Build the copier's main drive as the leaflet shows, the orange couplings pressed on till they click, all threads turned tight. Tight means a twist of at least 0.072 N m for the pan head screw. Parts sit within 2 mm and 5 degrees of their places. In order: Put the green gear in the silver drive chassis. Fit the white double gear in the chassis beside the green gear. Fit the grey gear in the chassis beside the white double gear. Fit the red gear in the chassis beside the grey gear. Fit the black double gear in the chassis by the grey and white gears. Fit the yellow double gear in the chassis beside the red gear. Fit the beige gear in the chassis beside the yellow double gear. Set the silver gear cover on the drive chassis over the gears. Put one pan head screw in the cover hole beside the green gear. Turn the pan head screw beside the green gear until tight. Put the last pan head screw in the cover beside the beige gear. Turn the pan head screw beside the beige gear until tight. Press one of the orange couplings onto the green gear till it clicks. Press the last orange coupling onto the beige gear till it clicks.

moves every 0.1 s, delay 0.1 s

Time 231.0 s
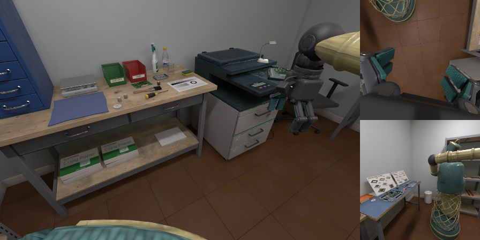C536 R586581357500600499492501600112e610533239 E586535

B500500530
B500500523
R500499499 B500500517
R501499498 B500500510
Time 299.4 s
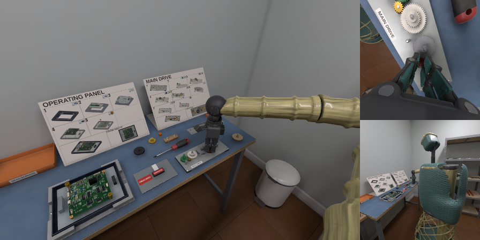C536 R537646389501600500512500599014e644567340 E480535

R497480499
R493468499
R484461499500500500540
R467471500500500500540
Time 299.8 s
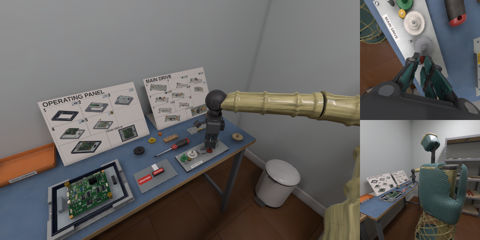C536 R536638389501600500512500599014e644565340 E480535

R454486500499500500540
R448495500499500499528e460487532
R446498500
R446500500
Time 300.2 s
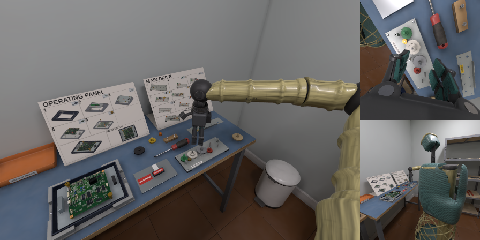C536 R518629389501600499512501599061e630558350 E480535

R445500500
R444500500
R445500500e452495523
R446500500e453498521
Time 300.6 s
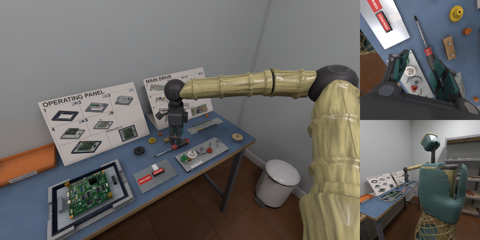C536 R494629389502600499512501599061e608552363 E480535

R447500500
R447500500
R447500500
R454500500
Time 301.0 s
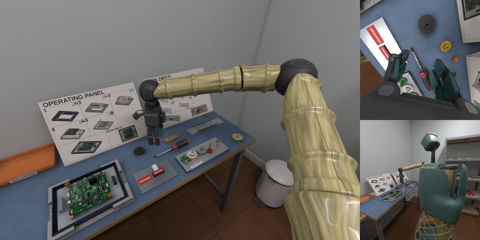C536 R470630389502600499512501599061e586550371 E480535

R463500500
R474503500
R482506500e485507504
R488509500
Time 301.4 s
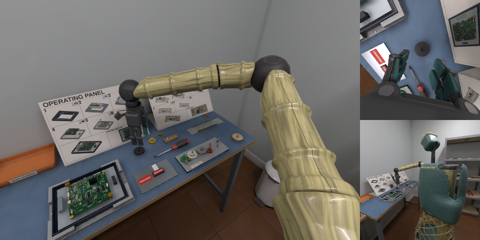C536 R453630389502600499512501599061e570549375 E480535

R492512500
R495513500
R497514500
R499514500
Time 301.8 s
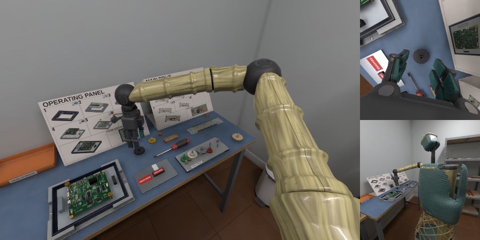C536 R449635389502600499512501599061e566552376 E480535

R501512500
R501506500
R500501500
hold
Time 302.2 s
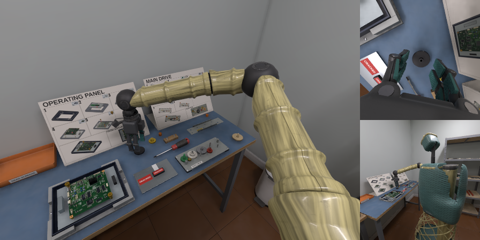C536 R449640389501600499512501599061e565555376 E480535

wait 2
R501504501500500500464
R501509501
R501513501
R501515501
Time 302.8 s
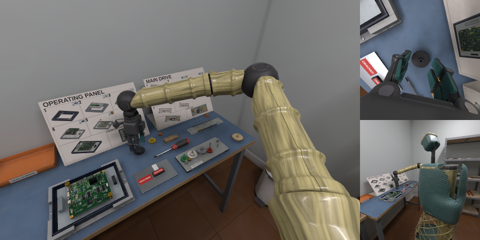C536 R450642390501600499512501599042e565556377 E480535

R500513500
R499509500
R499504500
hold
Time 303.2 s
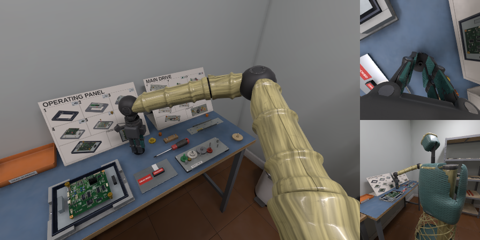C536 R450647390501600499512501599025e565558377 E480535

R500499499500500500476
hold
R500500500
hold
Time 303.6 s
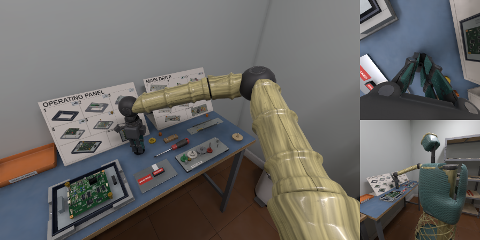C536 R450647390501600499512501599009e565558377 E480535

hold
hold
hold
hold
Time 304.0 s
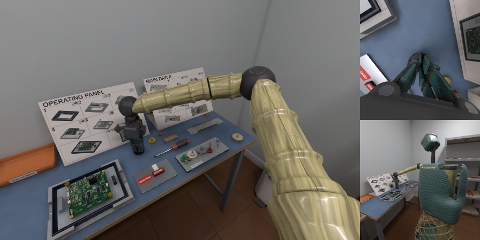C536 R450647390501600499512501599008e565558377 E480535

R501500500
hold
R500501500
hold
hold
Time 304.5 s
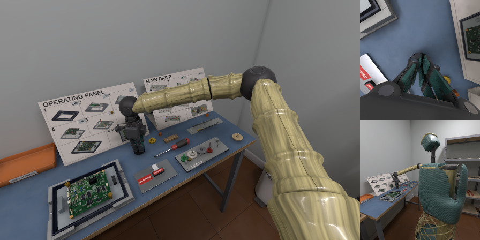C536 R450648390501600499512501599008e565558377 E480535

R500492500
R500481500
R502466499
R506457498
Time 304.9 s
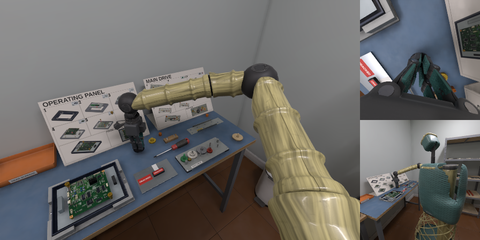C536 R450642390501600499512501599008e565556377 E480535

R521460497e526483492
R537472495e540491491
R548486495
R552496494
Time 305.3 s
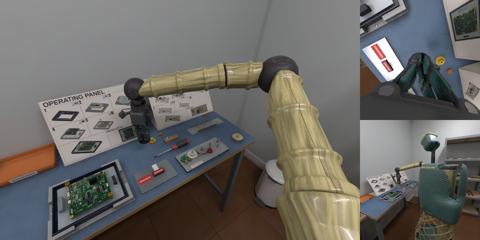C536 R462627389501600500512500599008e576549373 E480535

R553500493
R554501493
R554501494e553508480
R554501494e552511478
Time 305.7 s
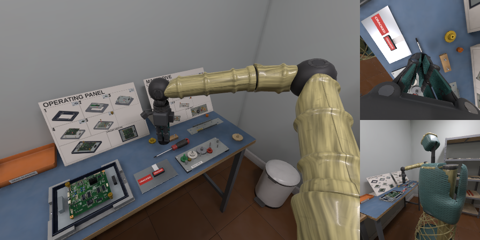C536 R485627386501600500512500599007e599550367 E480535

R555501493
R554500493
R550500493
R545501494
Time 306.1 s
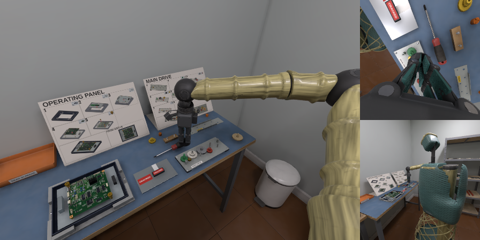C536 R509626384501600499512501599007e622554356 E480535

R535503496
R525504497
R516507498
R511510498
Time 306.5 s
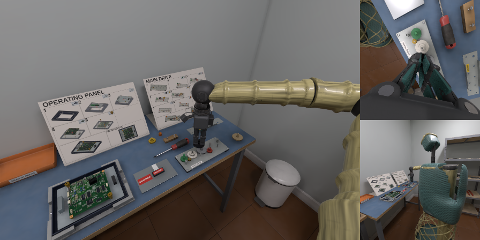C536 R523627382501600499512501599007e636558346 E480535

R506513499
R503514499e502508500
R500514499e502509501
R500512500
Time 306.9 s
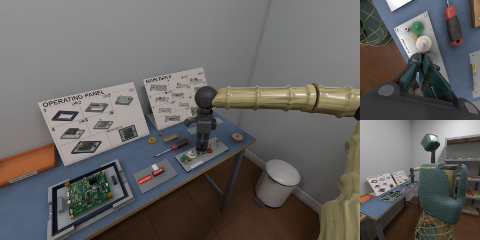C536 R525633382501600499512501599007e638561345 E480535

R499506500
hold
hold
hold
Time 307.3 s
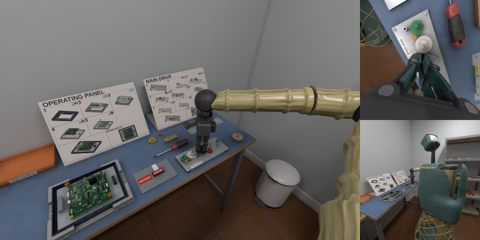C536 R525636382501600499512501599007e638562345 E480535

hold
R499502500
R499504500
R500505500
R500505499
